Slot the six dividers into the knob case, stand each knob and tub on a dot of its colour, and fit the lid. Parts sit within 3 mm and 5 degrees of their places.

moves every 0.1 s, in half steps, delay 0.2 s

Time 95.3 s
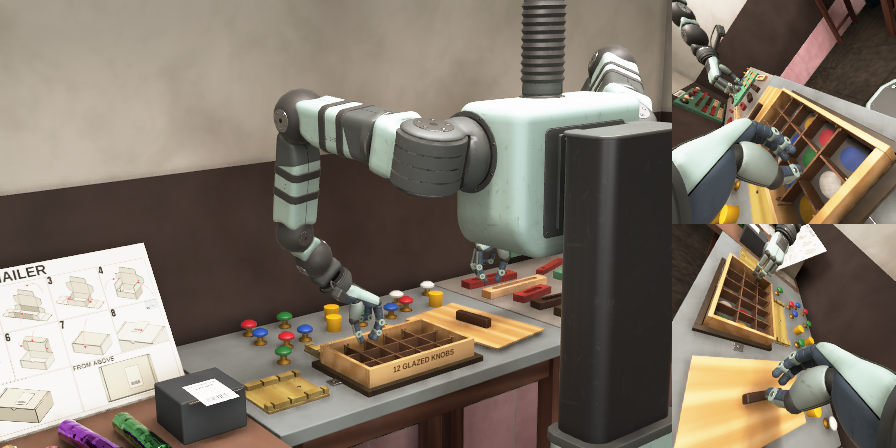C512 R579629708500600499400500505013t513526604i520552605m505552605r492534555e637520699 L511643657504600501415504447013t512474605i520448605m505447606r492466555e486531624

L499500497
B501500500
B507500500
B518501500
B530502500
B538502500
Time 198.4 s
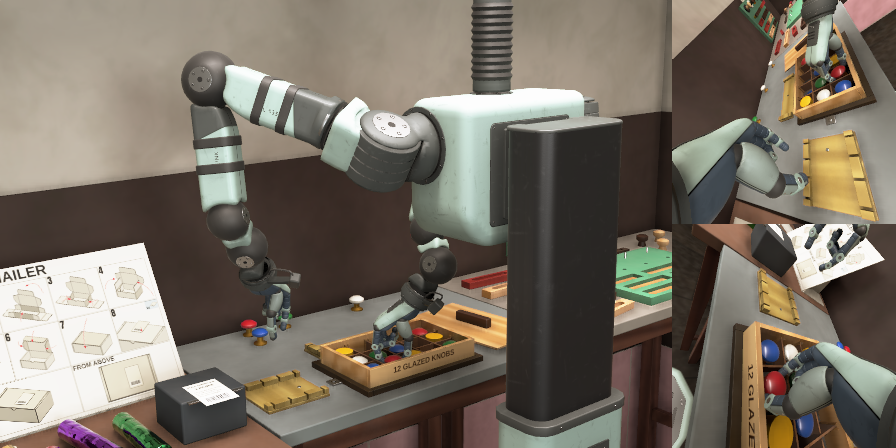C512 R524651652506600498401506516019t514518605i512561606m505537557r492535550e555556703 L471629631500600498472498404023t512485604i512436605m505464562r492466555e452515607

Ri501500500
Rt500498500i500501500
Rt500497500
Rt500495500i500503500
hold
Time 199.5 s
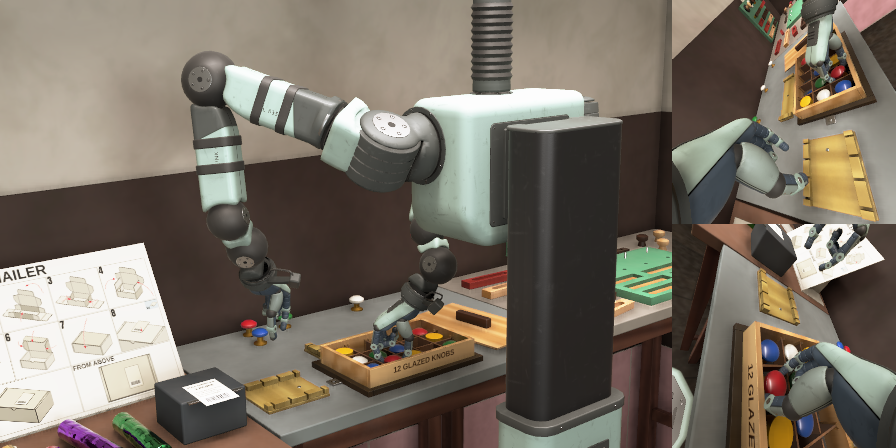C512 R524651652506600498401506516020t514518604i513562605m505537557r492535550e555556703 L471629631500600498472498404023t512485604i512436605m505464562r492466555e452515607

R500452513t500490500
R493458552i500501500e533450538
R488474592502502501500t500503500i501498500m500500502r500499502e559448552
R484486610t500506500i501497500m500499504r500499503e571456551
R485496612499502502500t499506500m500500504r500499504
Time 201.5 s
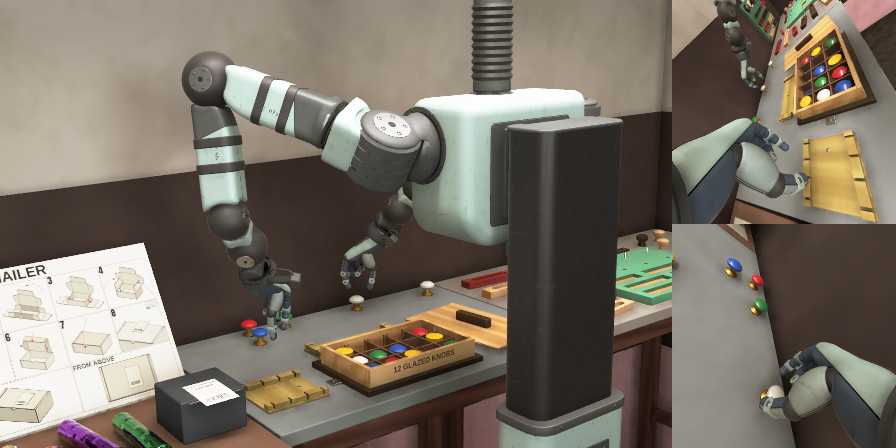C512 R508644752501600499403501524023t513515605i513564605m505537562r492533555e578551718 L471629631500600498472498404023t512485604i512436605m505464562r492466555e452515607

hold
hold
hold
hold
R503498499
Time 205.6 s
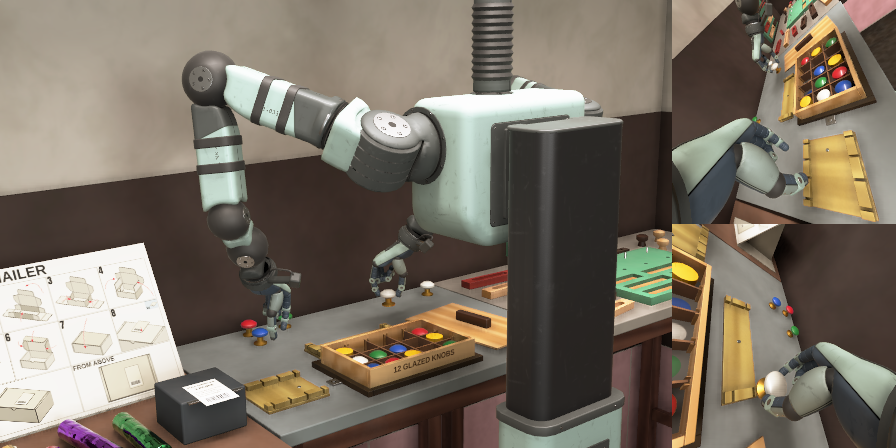C512 R527638709500600500402500520019t513517604i512562605m505537557r492534551e594535723 L471629631500600498472498404023t512485604i512436605m505464562r492466555e452515607

R544500397500496500500
R544500397500496500500e493530501
R543502399e488544501
R544504401498498499500e488556497
R537510416498496499500e492566494
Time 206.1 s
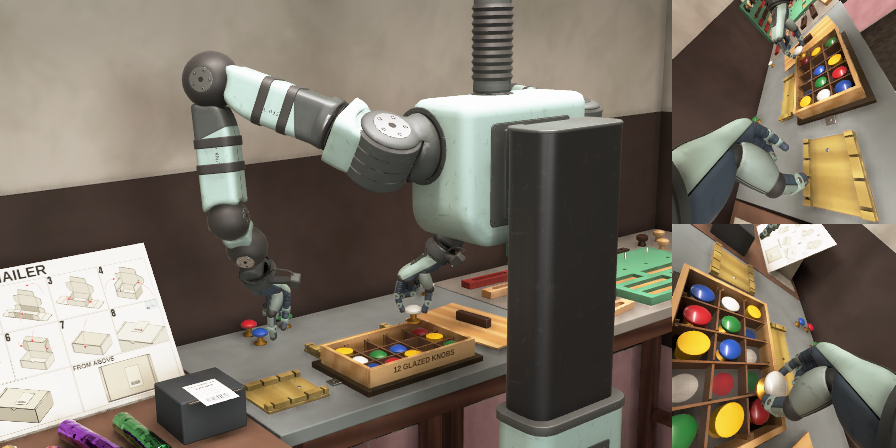C512 R539638678500600500402500517019t513517604i512562605m505537557r492534551e592542723 L471629631500600498472498404023t512485604i512436605m505464562r492466555e452515607

R527518438e499568493
R517518464
R509510486
hold
hold
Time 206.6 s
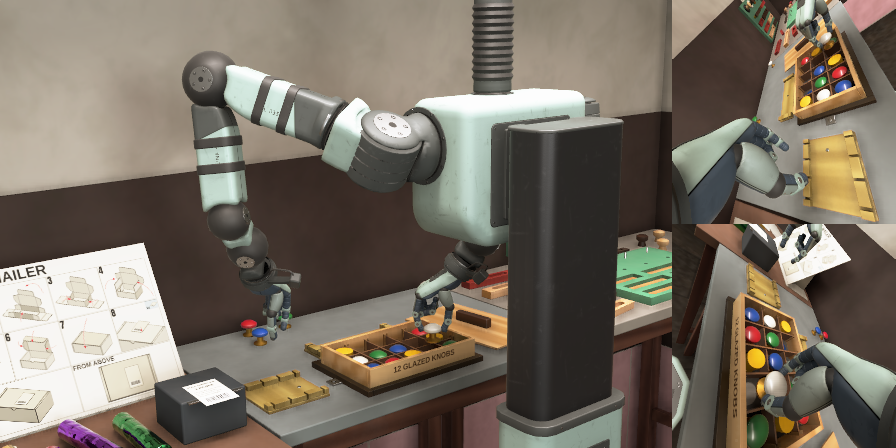C512 R544641666500600499401501516019t513517604i512562605m505537557r492534551e592556721 L471629631500600498472498404023t512485604i512436605m505464562r492466555e452515607

hold
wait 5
R503516499501500498500
R503532499500500496500
R501536498501500494500
R501532498501500494500
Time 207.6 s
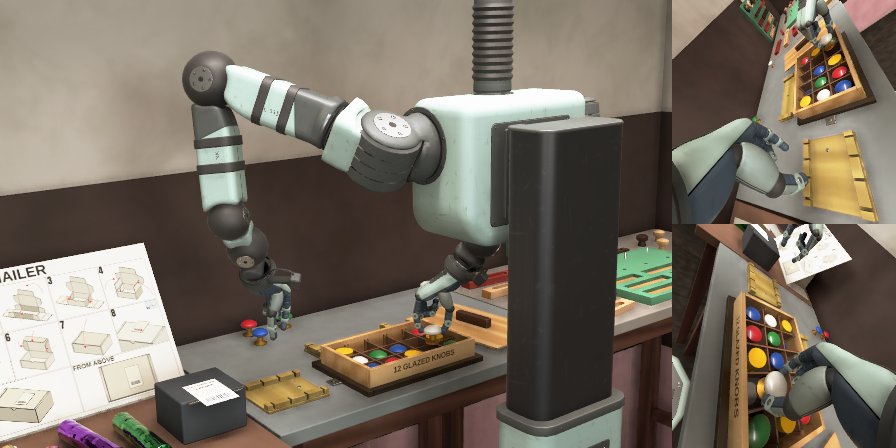C512 R544644666502600499401502516019t513517604i512562605m505537557r492534551e590558721 L471629631500600498472498404023t512485604i512436605m505464562r492466555e452515607

R503524499500500496500
R504516497
R503510499
R504502500
hold
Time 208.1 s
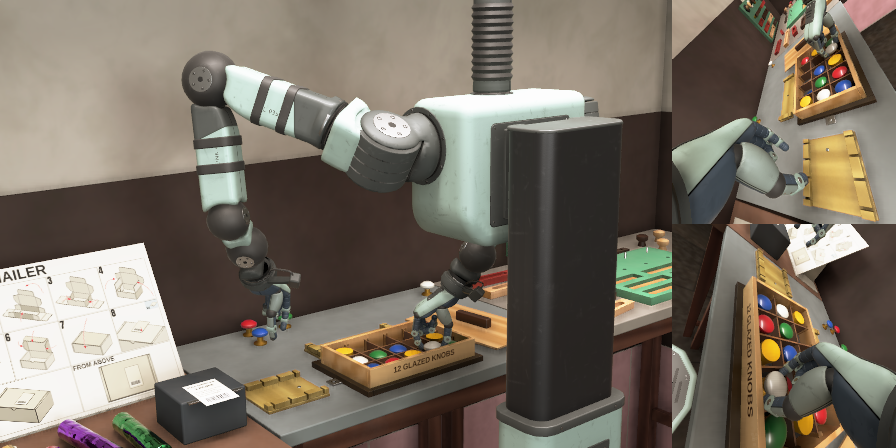C512 R544651666505600499401506516019t512518604i512562605m505537557r492534551e587560719 L471629631500600498472498404023t512485604i512436605m505464562r492466555e452515607

hold
R503500499t501502500i501496499r500500499 Lt500502500i500498500
Rt500501500i500499500 Lt500504500i500496500
Rt500499500i500501500r500500501
Rr500500501
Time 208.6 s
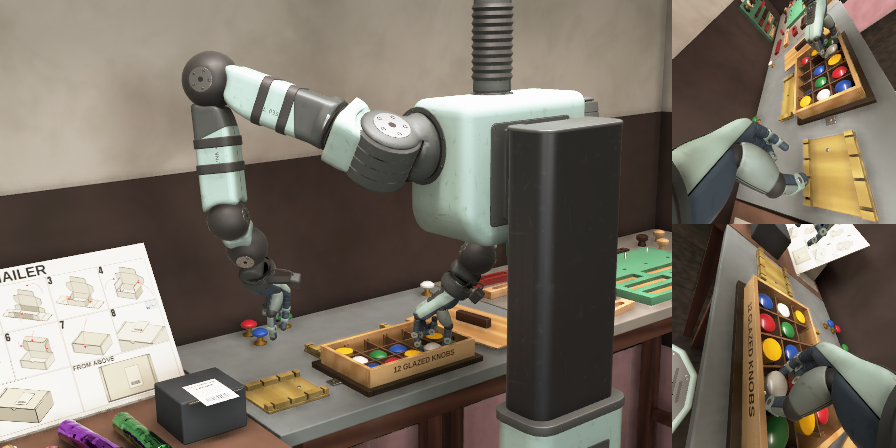C512 R544651666506600499401506516019t512518604i512562605m505537557r492534550e587560719 L471629631500600498472498404025t512487604i512434605m505464562r492466555e452515607

Rt500498500i500501500
R503500499500500500500i500501500
R503496499t500497500i500502500 L501498503
R503476499 L494502526500504500500
R505454503t500496500e513466510 L489508552500508500500
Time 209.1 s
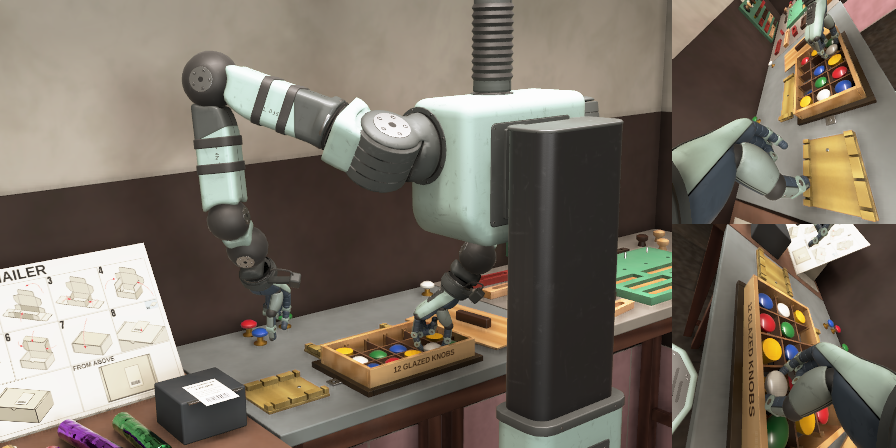C512 R544651666506600499401506516019t512518604i512564605m505537557r492534551e587560720 L471629631500600498472498404028t512489604i512432605m505464562r492466555e452515607

R521442525m500500501r500500501 L483514578500512500500
R540442547499498502500m500500503r500499502 L478516598500516500500
R554454563499494502500i500499500m500500504r500499503 L479516607500522500500
R561468573501494503500m500500504 L479514607500524500500
R564476576500494504500r500500502e652456483 L477514606500524500500
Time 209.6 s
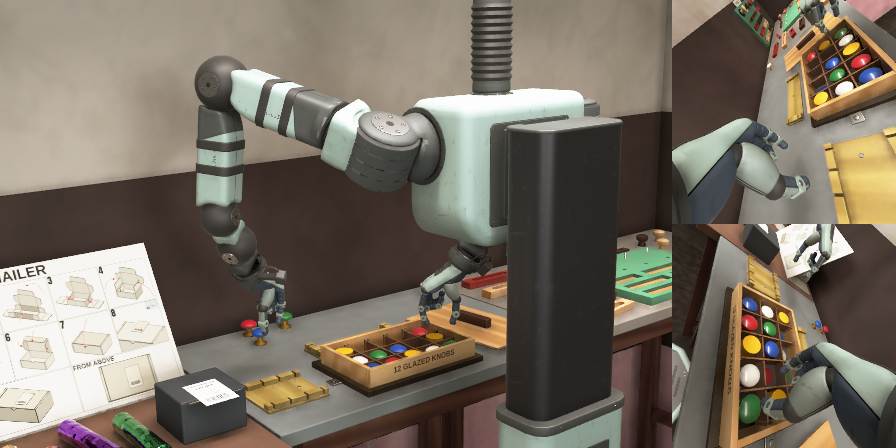C512 R551637675505600499401505514024t512514604i512565605m505537560r492534553e604546724 L465634654500600498459498409028t512489604i512432605m505464562r492466555e457519622

R565480574500492504500t500500501 L475516605500526500500
R564482576501492503500 L473518604502526501500
R560482575501494503500 L471520604502524501500
R557484571499496502500 L471524599502520501500
R552484564499496502500 L475526592502516501500e509608518
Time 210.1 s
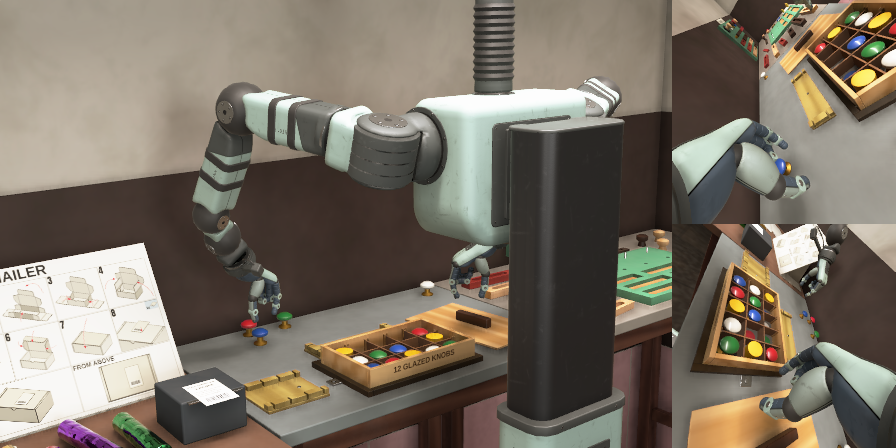C512 R568632697501600500400501507024t512514605i512564605m505537562r492534555e642535713 L458639683500600498438498422028t512489604i512432605m505464562r492466555e461534635

R542486553e537478469 L479528572502512501500e513608506
R531488541502498501500e508470488 L483530545502508501500
R519490525 L488520521
L493506506
R503496499
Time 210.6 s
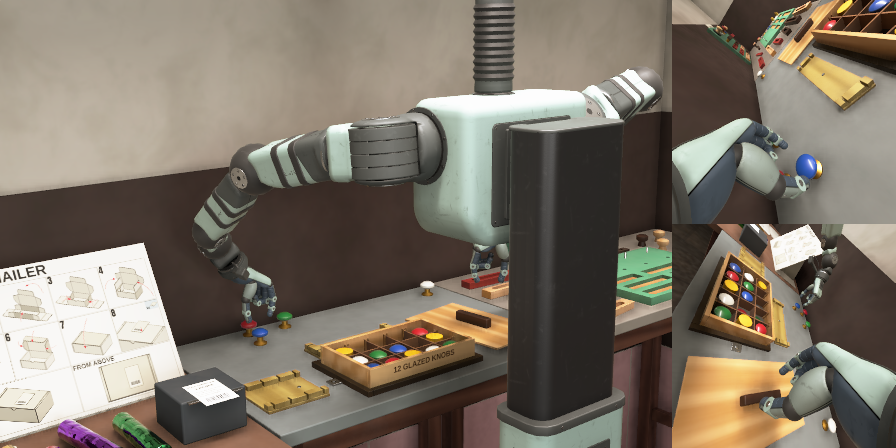C512 R579629710500600500400500505024t512514605i512564605m505537562r492534555e653530705 L454647700500600497430498429028t512489604i512432605m505464562r492466555e465559637

R502498496500500500500
hold
R501498498
hold
hold
hold
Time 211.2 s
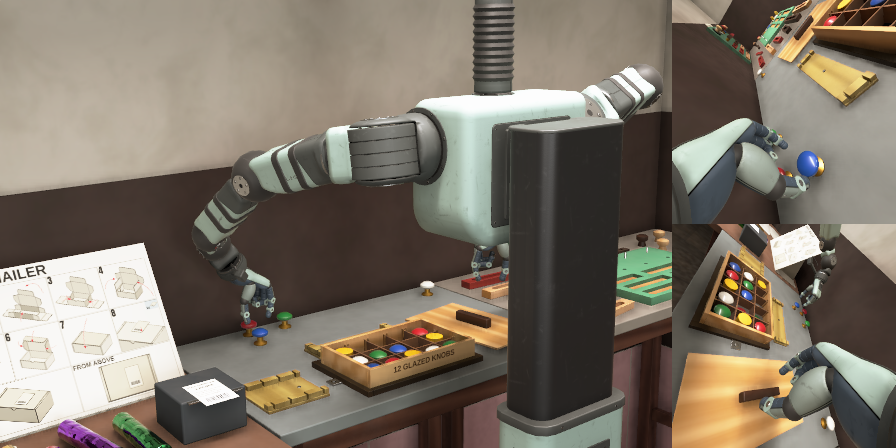C512 R579629710500600500400500505024t512514605i512564605m505537562r492534555e653530705 L453647701499600498430498429028t512489604i512432605m505464562r492466555e465559637

hold
hold
R500498496
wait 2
L504514495
L507530494
L504536495
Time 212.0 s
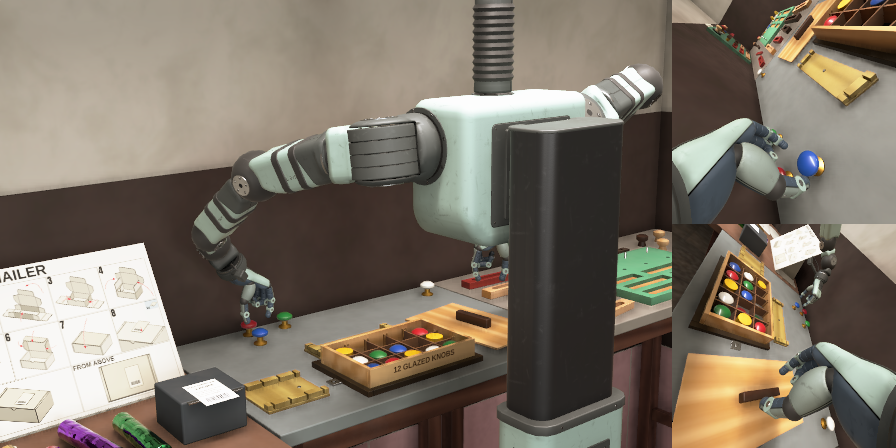C512 R579629710500600500400500505024t512514605i512564605m505537562r492534555e653530705 L453648700499600498430498429028t512489604i512432605m505464562r492466555e465561637

L502530496
L503518495
hold
L502498496
hold
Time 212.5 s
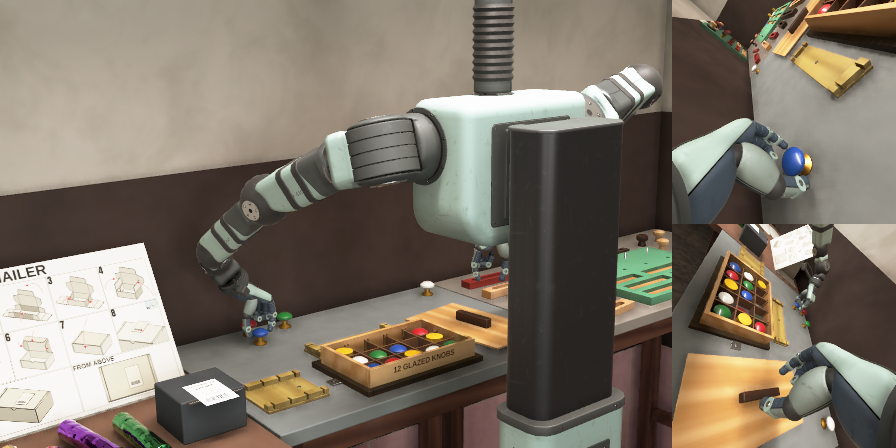C512 R579629710500600500400500505024t512514605i512564605m505537562r492534555e653530705 L454655700499600498429498429028t512489604i512432605m505464562r492466555e469570636

hold
Lt500497500i500502500
Lt500494500i500505500
hold
Lt500495500i500505500
Lt500496500i500505500
Li500505500
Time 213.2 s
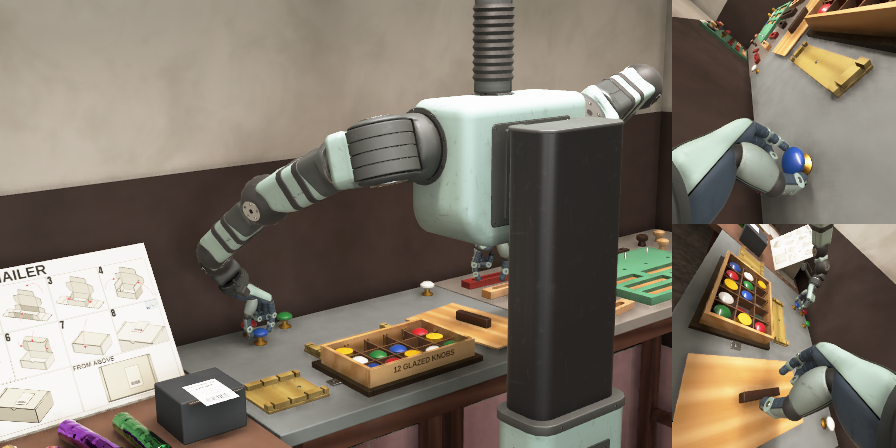C512 R579629710500600500400500505024t512514605i512564605m505537562r492534555e653530705 L454655700499600498429498429021t512484604i512437605m505464562r492466555e469570636

Lt500501500i500502500
Lt500496499i501505499m500500499r500500499
L502492496m500500497r500500498
L502470496t501494499i501505499
L507444494502502501500m500500497r500500497
L527428484502512501500m500500497
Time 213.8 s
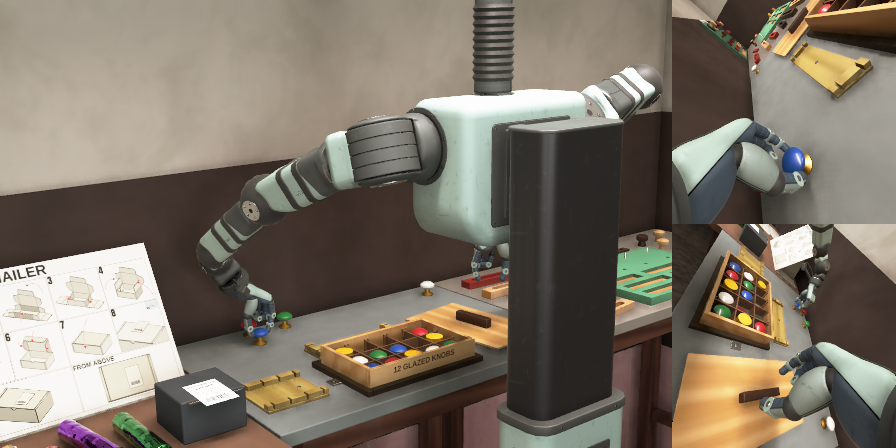C512 R579629710500600500400500505024t512514605i512564605m505537562r492534555e653530705 L454654700499600498430498429019t512483604i513439605m505464560r492466554e467566637

L554428470500524500500
L578452455498536499500r500499498
L594478445498546499500
L602494442498552499500
L602500442498556499500
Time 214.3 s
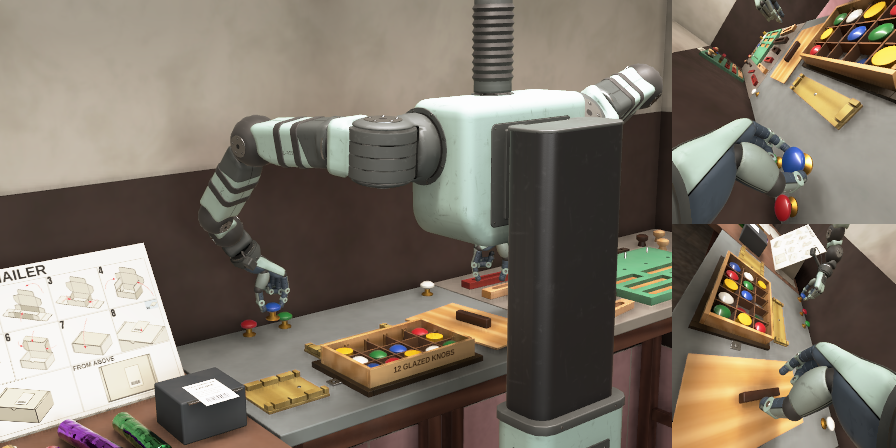C512 R579629710500600500400500505024t512514605i512564605m505537562r492534555e653530705 L470638692499600499414498449018t513483604i513439605m505464557r492465550e468539642

L601502444498558499500
L600502443499558497500
L600504443499552497500
L592508446500544500500e561486531
L571514456500532500500e539500520
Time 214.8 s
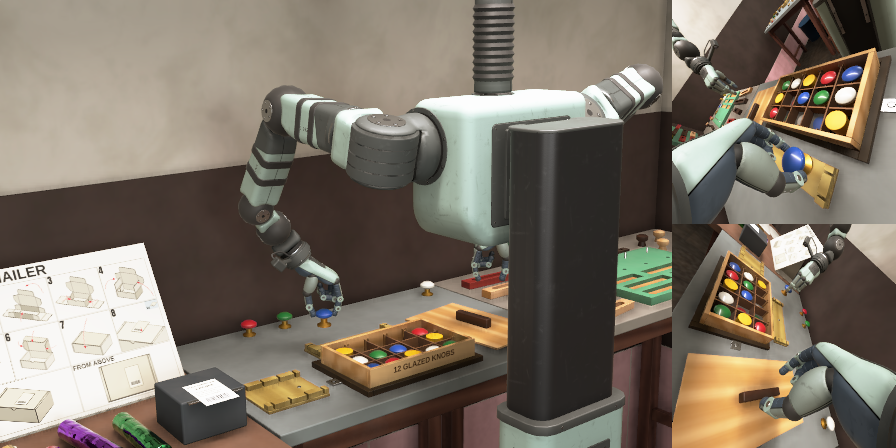C512 R579629710500600500400500505024t512514605i512564605m505537562r492534555e653530705 L497639677499600499400499499018t513483604i513439605m505464557r492465550e484531653

L547520471498518499500e517510510
L523514484498508499500e506512505
Le502504501
hold
hold
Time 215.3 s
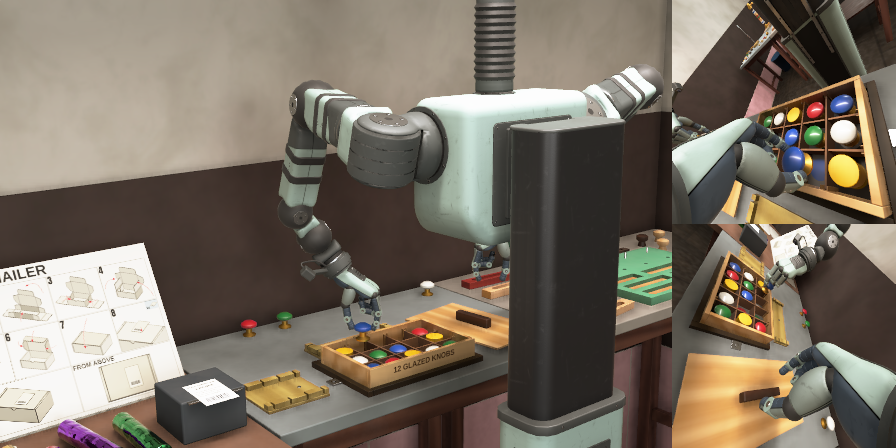C512 R579629710500600500400500505024t512514605i512564605m505537562r492534555e653530705 L509642671499600499401499516018t513483604i513439605m505464557r492465550e490531656

hold
hold
R499498497
hold
hold
hold
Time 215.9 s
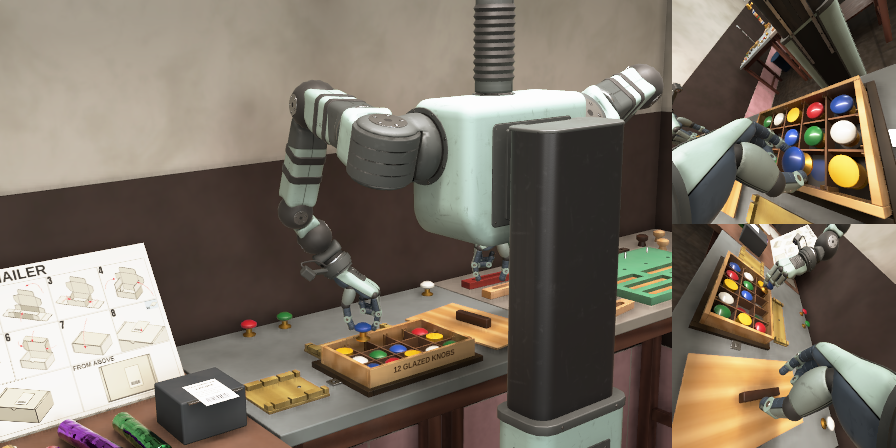C512 R579629710500600500400500505024t512514605i512564605m505537562r492534555e653530705 L509642671499600499401499516018t513483604i513439605m505464557r492465550e490531656

hold
L501512498502500501500
L503526499503500504500e493522501
L501530498502500505500e493524501
L501528498502500505500e499520502
L502524496502500505500e503518504
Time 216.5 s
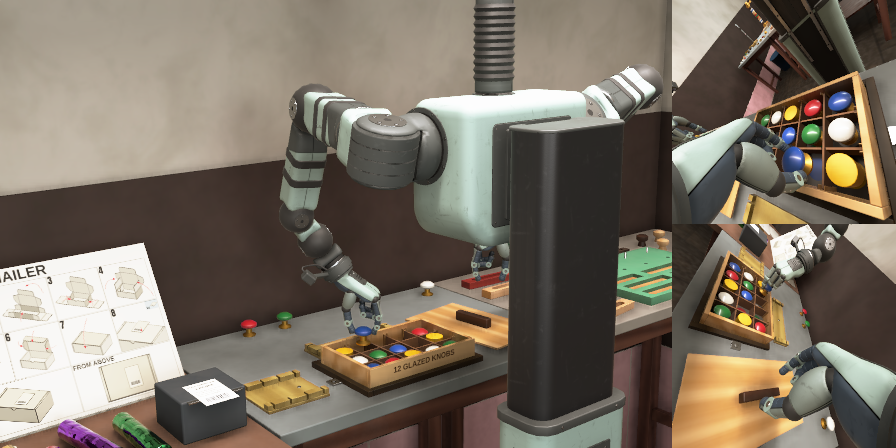C512 R579629710500600500400500505024t512514605i512564605m505537562r492534555e653530705 L509646671498600499401498516018t513483604i513439605m505464557r492465550e490534656

L501518498e504512502
L501512498501500503500e504510502
L499510497e502508501
L499504497e500504500
Le498502499
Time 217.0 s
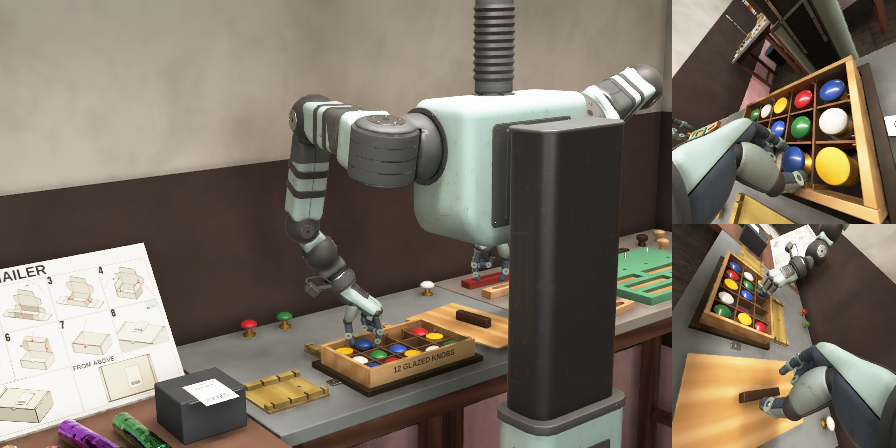C512 R579629710500600500400500505024t512514605i512564605m505537562r492534555e653530705 L509651671494600500401494516018t513483604i513439605m505464557r492465550e490537657

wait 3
L499500497
hold
hold
Rt500499500i500501500 L499500497t500497500i500504500
Rt500496500i500504500 Lt500499500i500501500
Lt500501500i500500499
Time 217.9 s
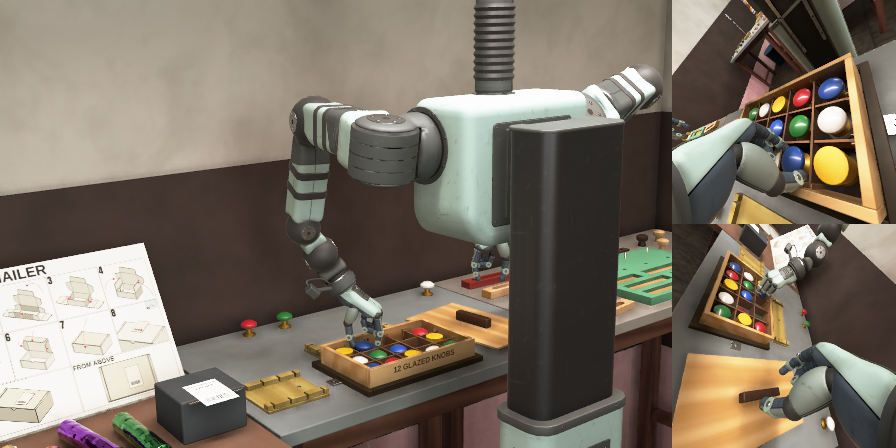C512 R579629710500600500400500505024t512514605i512564605m505537562r492534555e653530705 L509652671494600500401494516018t513482604i513439605m505464557r492465550e490538657

Li500499500
Lt500502500i500499500
Lt500503500i500499500
Li500498500
Lt500504500
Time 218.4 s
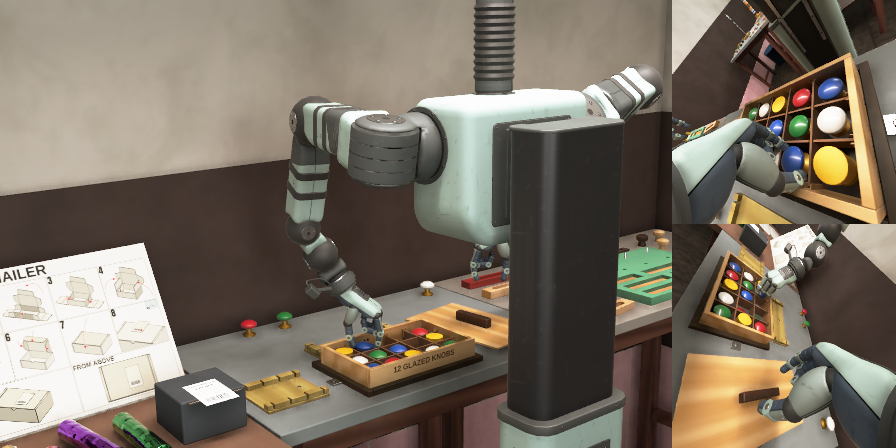C512 R579629710500600500400500505029t512511605i512568605m505537562r492534555e653530705 L509652671494600500402494516019t513482604i513438605m505464557r492465550e490538657

R499498502 L499496497
R491502520500502500500 L499472497t500505500
R482506543500504500500 L495444496500496500500i500498500e486446487
R475510568500508500500 L485418484500476500500t500502500m500500501r500500501e466418469
R466512586501512498500 L472408469500452500500t500500501m500500503r500501503
R460514590500514500500 L454426452503436499500m500500504r500501504
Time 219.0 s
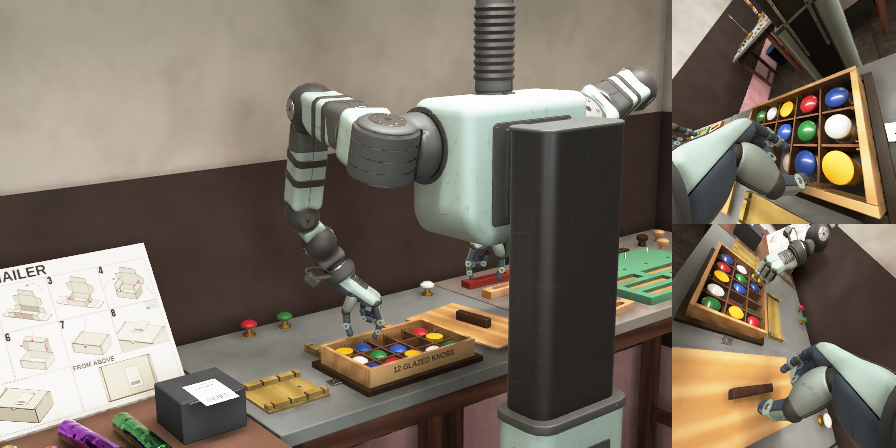C512 R576630720500600500400500508029t512511605i512568605m505537562r492534555e648531709 L507641670494600500401494508024t513486604i513436605m505464557r492465550e487526653

R459514591502514501500 L439452436504428497500m500500504r500501504
R460514594502516501500 L434476429502426496500
R460512594502518501500 L436492430502426496500
R462514595500518500500 L434498429502424496500m500500501
R462514595500518500500 L433498427501426498500
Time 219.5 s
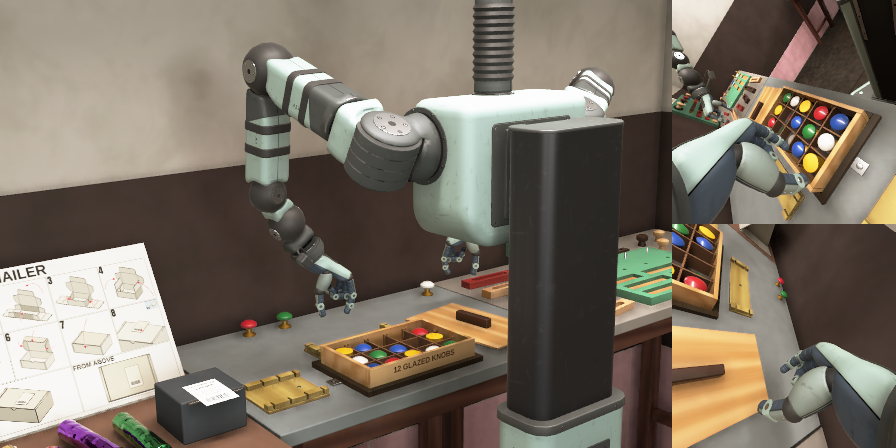C512 R565635746500600500403500522029t512511605i512568605m505537562r492534555e629533719 L492629654496600498417496444023t513486605i513436605m505464562r492466555e468513634

R462516595502516501500 L429500425503428499500
R464518596503516499500 L428500422503434499500
R466522592503514499500 L440500434501452498500
R466524586502512501500 L458500454500472500500
R477530564502508501500 L478500476500486500500
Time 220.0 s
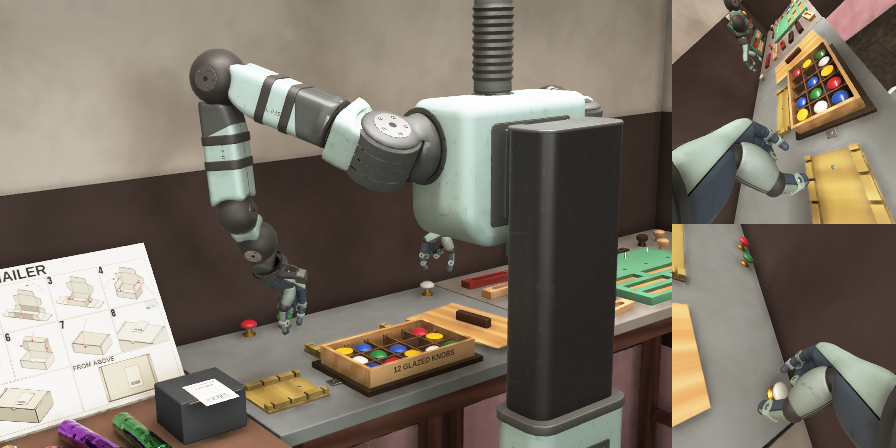C512 R554640773500600499407501537029t512511605i512568605m505537562r492534555e609544724 L474629634500600498467498406023t513486605i513436605m505464562r492466555e453515608

R488530541502506501500
R497516521
L504498497
hold
hold
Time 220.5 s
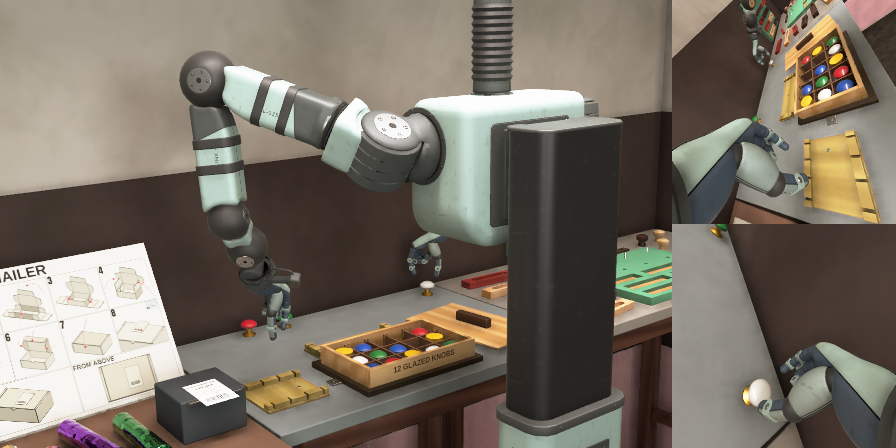C512 R551646783500600499409500541029t512511605i512568605m505537562r492534555e600557722 L471629632500600498472498404023t513486605i513436605m505464562r492466555e452515604

hold
hold
hold
hold
hold
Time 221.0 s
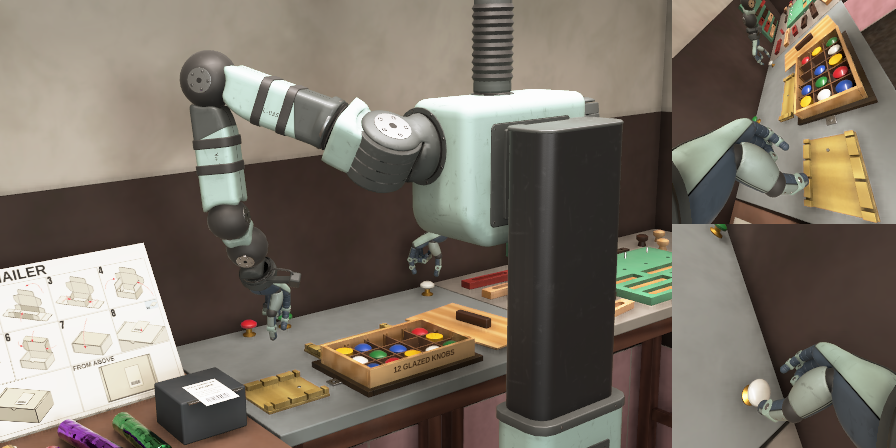C512 R551646783500600500409500541029t512511605i512568605m505537562r492534555e600557722 L471629631500600498472498404023t513486605i513436605m505464562r492466555e452515605

hold
hold
L503498499
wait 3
R504514495
R507530494501500498500
R504534495
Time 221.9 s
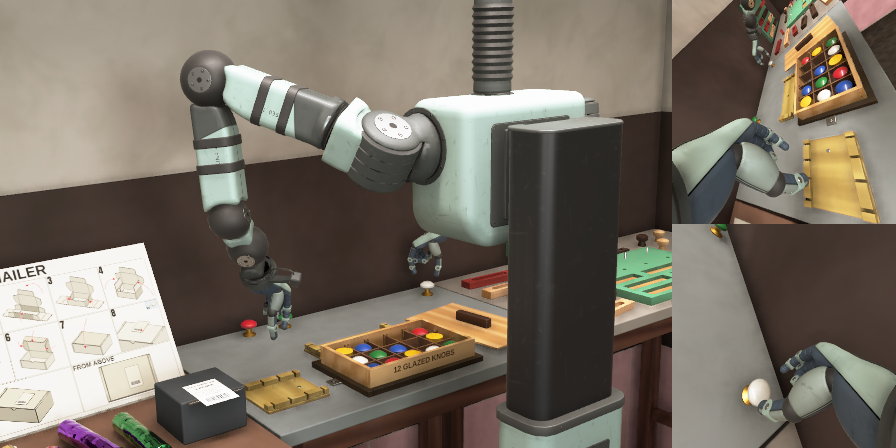C512 R551647783500600500409500541029t512511605i512568605m505537562r492534555e600559722 L472629632500600498472498404023t513486605i513436605m505464562r492466555e452515605

R504530497
R502518496
R502504496
hold
hold
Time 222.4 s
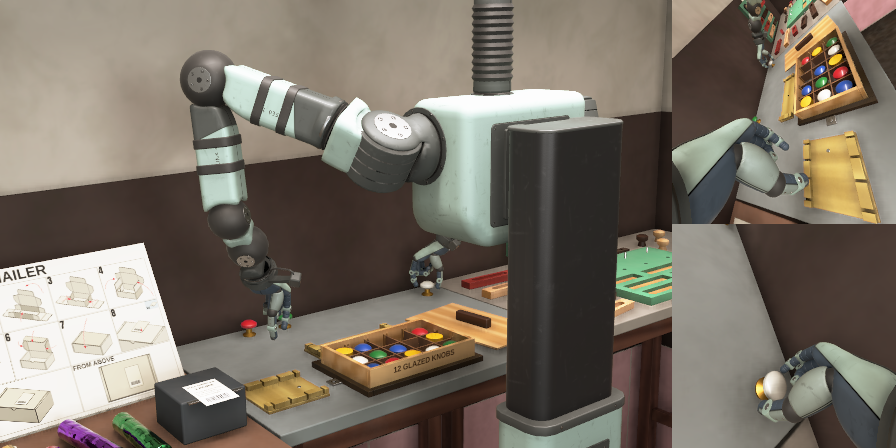C512 R551654783501600500409501541029t512511605i512568605m505537562r492534555e597566720 L472629632500600498472498404023t513486605i513436605m505464562r492466555e452515605

Rt500503500i500498500
Rt500506500i500495500
hold
Rt500505500i500495500
Rt500505500i500495500
Rt500505500i500495500
Rt500501500i500499500
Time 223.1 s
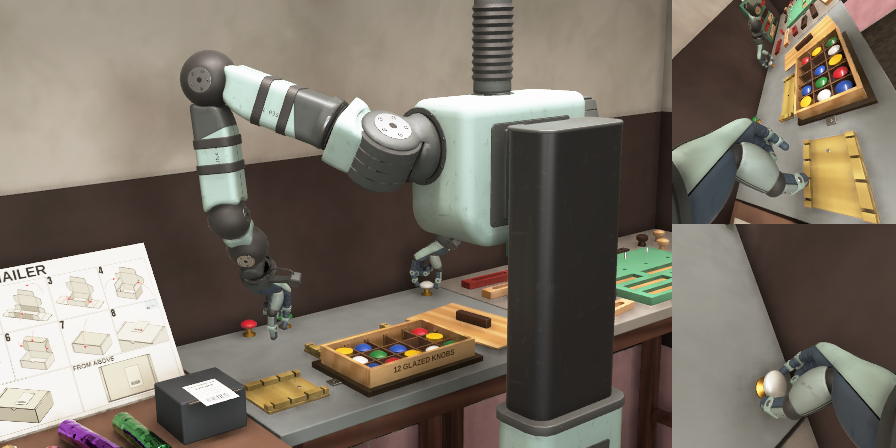C512 R551654783501600500409501541021t512516605i512563605m505537562r492534555e597566720 L472629632500600498472498404023t513486605i513436605m505464562r492466555e452515605

Rt501505499i501495499m500500499r500500499
R502494496m500500497r500500498
R502472496t501507499i501493499
R501446494500498500500m500500497r500500497
R497430474500490500500t500506499m500500497
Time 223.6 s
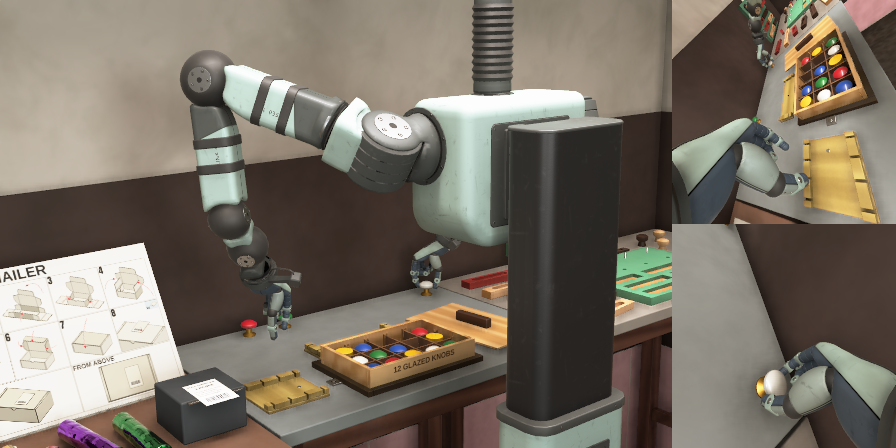C512 R551653783501600500409501541019t513518605i513561605m506537560r492534554e598563721 L472629632500600498472498404023t513486605i513436605m505464562r492466555e452515605

R488428446500480500500e537414515
R479448417500468500500e527430508
R472476399500458500500r500501499e510452502
R470492393498452499500
R470498393498446499500
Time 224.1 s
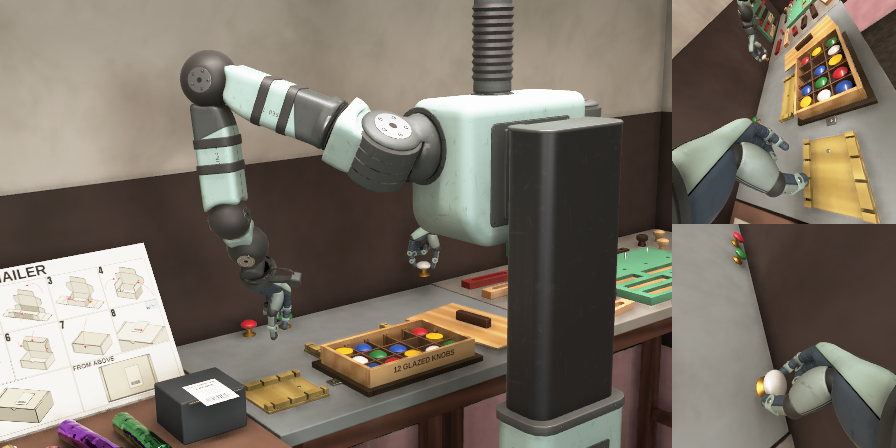C512 R548638769500600501403500523018t513518605i513561605m506537557r492534551e606542724 L472629631500600498472498404023t513486605i513436605m505464562r492466555e451515605

R470500393500442500500
R469498391499440502500
R471498392497438501500
R470498393498436499500
R470498393498436499500
